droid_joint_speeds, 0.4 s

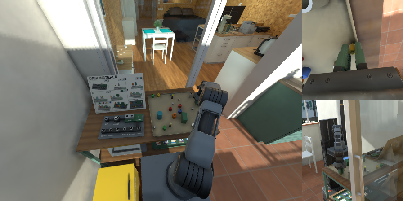R joints 33 58 64 0 58 -30, 555 -320 32, 0 0 -100, -5 -100 0, 14. Torso joints 486. Base. Head -7 47. Camera 19 157 693, 68 -8 -73, -12 -99 0

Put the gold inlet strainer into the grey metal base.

[0.00, -0.05, 0.01, 0.00, 0.04, 0.00, 1.00, 0.000, 0.000, 0.000, 0.000, 0.00, 0.00]
